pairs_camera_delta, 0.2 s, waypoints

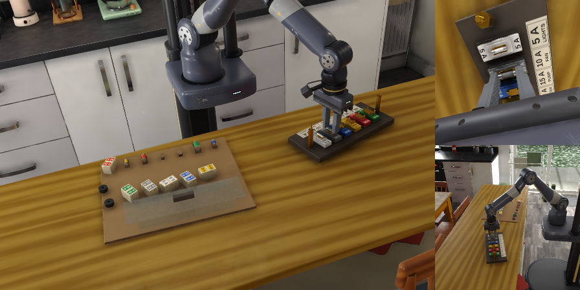R 335 -56 1332, 9 81 58, -55 -45 71, 28. Base. Camera 823, -9 -81 -58

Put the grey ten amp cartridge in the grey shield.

position x=+1 y=-2 z=-1 rotation rx=+0.0 ry=+0.0 rz=+0.1 grip=+15 | base forward=+0 left=+0 turn_left=+0.0
